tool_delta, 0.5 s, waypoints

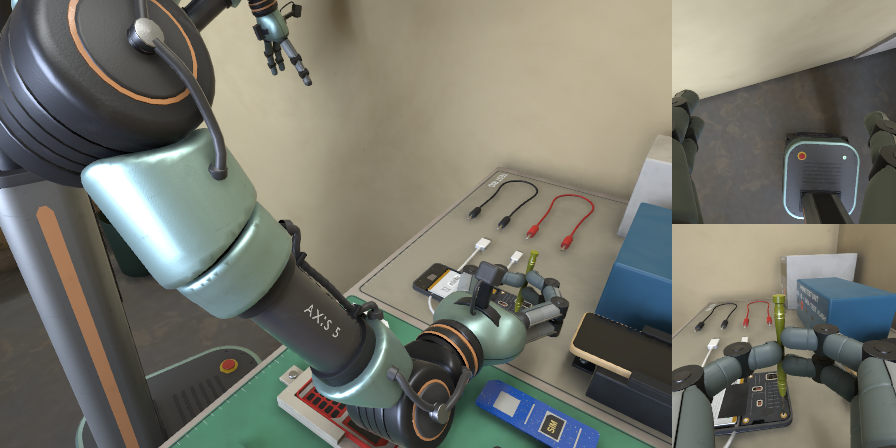R 225 319 410, 72 0 69, 69 -2 -72, 0, tips 0 -10 130, 12 6 131, -12 6 131. L -106 238 1104, 31 93 21, 55 0 -84, 126, tips 0 75 145, 12 -74 147, -12 -74 147. Base. Camera 398, 0 51 86, 100 0 0

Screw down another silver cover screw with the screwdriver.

R498501498454499500500t500516492i500483487m500482483 L500500500 B500500500
